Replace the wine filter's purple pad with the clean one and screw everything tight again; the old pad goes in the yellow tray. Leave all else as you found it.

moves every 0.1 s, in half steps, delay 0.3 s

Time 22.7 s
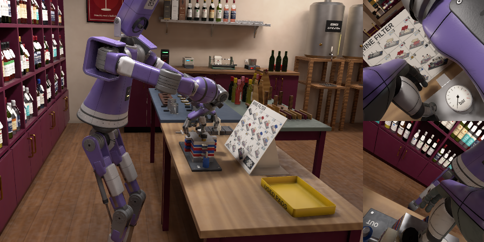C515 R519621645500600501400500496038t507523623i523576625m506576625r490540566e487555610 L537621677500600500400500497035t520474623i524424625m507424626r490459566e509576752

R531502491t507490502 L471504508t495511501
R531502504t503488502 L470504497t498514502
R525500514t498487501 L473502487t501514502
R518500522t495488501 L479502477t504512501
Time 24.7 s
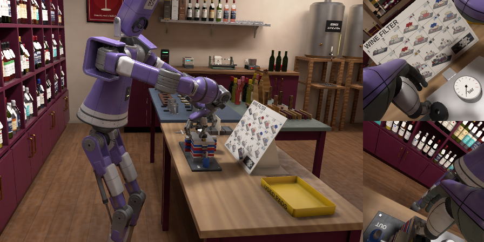C515 R523621640500600500400500497033t521528623i523576625m506576625r490540566e488555611 L533621681500600500400500497033t510471622i524424625m507424626r490459566e508576756

R508500529t493491501 L489500470t506509501
R496500529t492495500 L501500470t508505501
R487500522t491500500 L512500476t510500501
R479500517t492504500 L522500482t509496500
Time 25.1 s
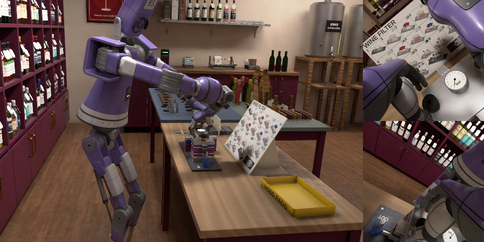C515 R527621645500600500400500497050t522512624i523576625m506576625r490540566e490555617 L529621677500600500400500497049t506488624i524424625m507424626r490459566e508578752

R474500506t493508500 L529500495t507493500
R471500496t496510500 L530500505t505490500
R475500486t500512500 L526500516t501488500
R483500475t504512500 L520500526t497487499e502488526
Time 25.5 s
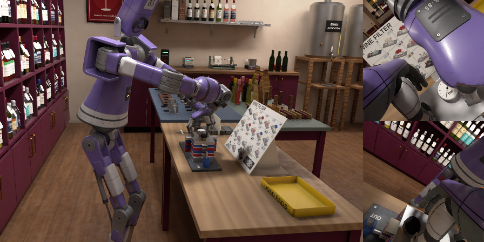C515 R523621648500600500400500497054t512507624i523576625m506576625r490540566e489556615 L533621673500600500400500497054t518493625i524424625m507424626r490459566e509578748

R493500468t507510500 L510500533t493488499e500488531
R505502466t511507500 L498502537t491493499
R518502469t512500500 L484506530t489500500
R527502478t512494501 L472506521t489506501
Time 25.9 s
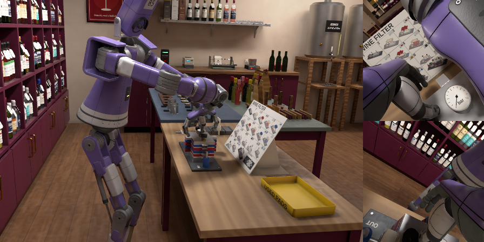C515 R519621645500600501400500496039t506522623i523576625m506576625r490540566e487556609 L537621676500600499400500497039t525477624i524424625m507424626r490459566e510576752

R534502487t508489502 L465506511t490510501
R538502499t504486502 L462506501t494513502
R538500512t499486502 L461504488t499514502
R536498527t497490501 L462500474t502512501
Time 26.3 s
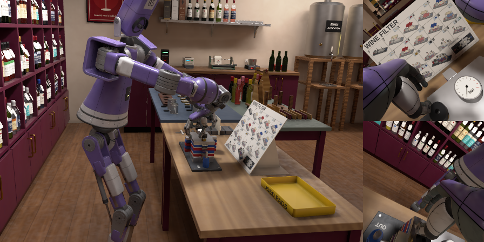C515 R523621640500600500400500497033t521528623i523576625m506576625r490540566e488555611 L533621681500600500400500497033t511471622i524424625m507424626r490459566e508577756

R525498523t495498500 L472498476t504505501
R513500512t495502500 L487500488t505499500
hold
Rt498502500 Lt502497500
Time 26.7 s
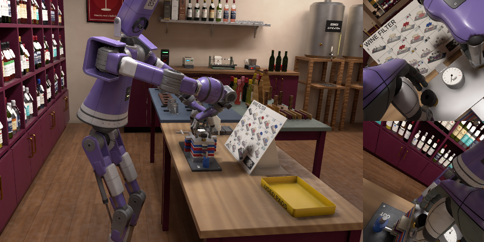C515 R530621644500600501400500497047t519514625i523576625m506576625r490540566e491555621 L526621677500600500400500497048t511486624i524424625m507424626r490459566e508580752

Lt501499500m499501500
R502500499500526500500t500502500m500499500e497496490 L500500500500526500500t501499500i500501500e505482527
R502500499500568500500t500507499i500498500m500497499r500500499 L500500500500568500500t501494499i500503500m500504499r500500499
R499498498500598500500t500503500m500498500r500500501 L501498502500598500500t500497500m500502500r500500501
R498500501500604500500t500504500m500498500r500500501e465512421 L500500500501606502500t500495500m500503500r500501500e496442585
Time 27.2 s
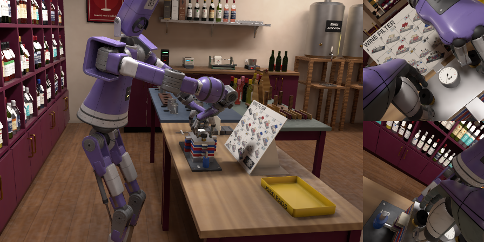C515 R530621645500600500400500499044t515517625i523576625m506576625r490540566e491555621 L525621677500600500400500499044t515483624i524424625m506424625r490459566e508579753

R500500500500604500500t501509498i500495499m500495499r500500498 L500498500500606500500t500490499i499505499m500505499r500500498
R499500498500604500500t500502500i501500500m500499500r500500499 L500500500498606501500t500501500i499500500m500499500r500501500
R499500498502600499500t500497500i500500501m500501500r500500501e437510411 L499500503498600501500i500499500m500498500r500500501e510436529
R500498500502590499500t499494501r500500502 L503498501498590501500
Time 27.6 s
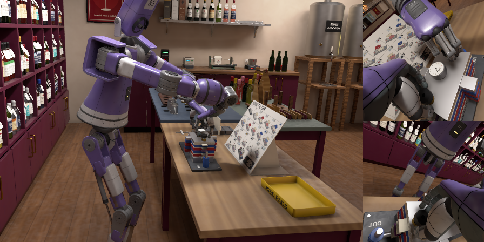C515 R531621645500600500417500555038t515521624i523575625m506574625r490540566e487557611 L525621677500600501417499555038t515479624i524427625m506427625r490460566e508570766

R499500503502580499500m500504501r500500501 L503498501498580501500
R499502503502578499500t500498500m500504501 L503498501498578501500
R500500500502578499500e450490449 L499498498499578503500
R499500498500580500500m500501500 L500498496499580503500m501497501
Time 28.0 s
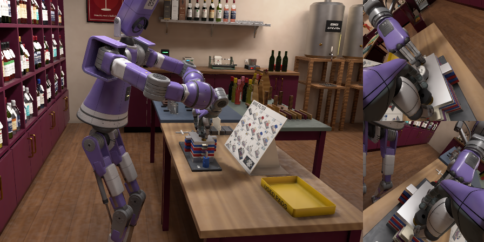C515 R531621644500600499480501598037t515521624i523574626m506572624r490540566e473559591 L525621677501600501480499598037t515480624i524427625m506428625r490460566e510556772

R499500498500578500500m500499500 L498500496500578500500m501497501
R500502500500578500500 L499500498500580500500
R498500501500578500500e470508481 L500500500500580500500e520506436
R499500503502580499500e468544494 L500500500500582500500m500501500
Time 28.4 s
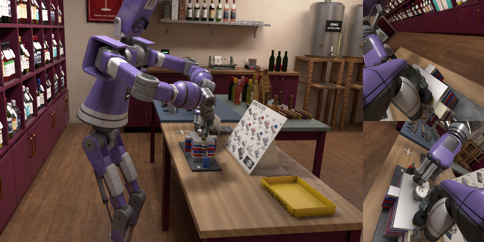C515 R531621644500600499530501595040t515520624i523574626m506575625r490540566e465557583 L525621677500600500529500596038t515480624i524427625m506427625r490460566e513556767

R500500500502582499500e471564505 L500500500500582500500
R501500497500594500500 L502500499500592500500
R504500498500602500500 L502502499502600499500
R504500500499606498500 L500500500501602497500e510480405
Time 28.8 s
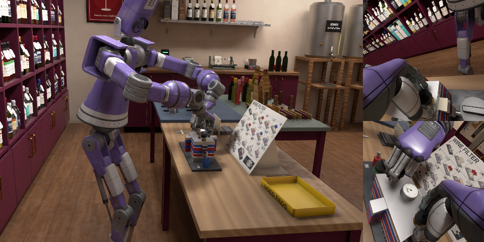C515 R530621645500600500581500559039t515520624i523574626m506574625r490540566e457563580 L525621677500600500582500558039t515480624i524427625m507426626r490460566e518557750

R502500499497604499500t500502500i500496499m500498500 L500500500501600497500t500498500i500501500m500503500
R500498500497570499500t500504500i500494499m500495500 L503498501502568499500t500495500i500504500m500506500
Ri500494500m500495500
R500502500498492501500t500504500m500495500 L500500500502490499500t500496500i500504500m500505500
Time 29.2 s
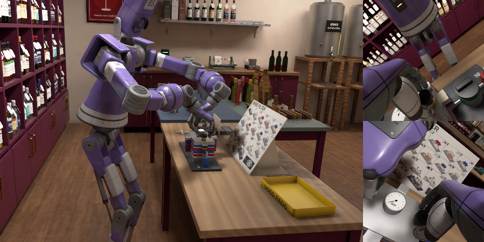C515 R531621645500600501599500490039t515520624i523573626m506574625r490540566e461573588 L525621677500600499599500489039t515480624i524427625m507427626r490460566e520555732

R500504500498468501500t500503500i500497500m500496500 L500502500499468498500t500496500i500504500
R499502498499436503500t500503500m500497500 L500502500499436498500t500499500i500504500e501502551
R499502498501404502500t500499500i500499500m500499500 L500502500500406500500t500496499i500501500m499503499r500500499
R499500498501394502500t500505499i500497499m500497499r500500499e478444455 L500500500500394500500t501489497i499503499m499507497r500500497
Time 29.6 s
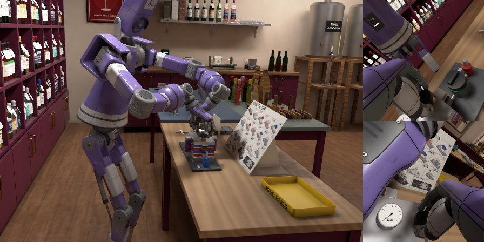C515 R531621645500600500597500475028t515524624i523567626m506568625r490540566e461574588 L525621677500600500597500475029t515476624i524431625m507433626r490460566e520555731

R498502501503396501500t500512497i500494498m500495497r500500497e501428466 L501500502498396501500t502484496i499505498m499510496e490502599
R499500503503404501500t501516496i499491498m500492497e521418480 L501500502498404501500i499506498m500508497r500500497
R500498500502414499500r500500497e527434495 L499498503498414501500t503485496i499507498m500509497r500500497
R501496497502422499500t503515496i499491498r500500497 L498498501498420501500
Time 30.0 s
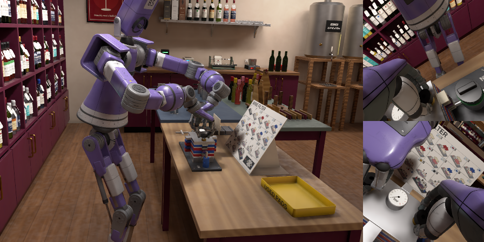C515 R530621644499600499592501540026t515526624i524567625m506566625r490540566e458563580 L525621677501600501592499539024t514473624i523434625m506435625r490460564e518556749

R502498499500424500500r500500497 L498500501500422500500r500500497
R500500500501420502500r500500497e535508529 L499500503500420500500r500499497
R498498501503418501500r500500497 L499500503500418500500
R499496503502420499500 L498500501500420500500r500499497
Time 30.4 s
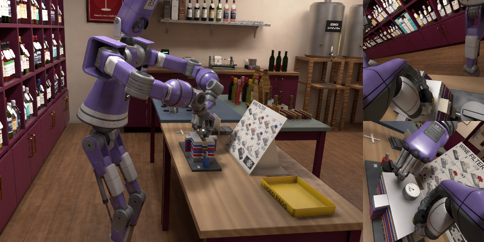C515 R531621644500600499552501585023t515527624i524566625m506565625r490540562e463555581 L526621677500600500552500585023t514472624i523434625m506435625r490460561e515554763

R498500501500422500500r500501498 L498500501499422498500
R500500500500422500500e555500555 L498500501497422499500
R501500502500416500500 L498500501498416501500r500499499
R500500500499410498500r500501499 L497500499500410500500
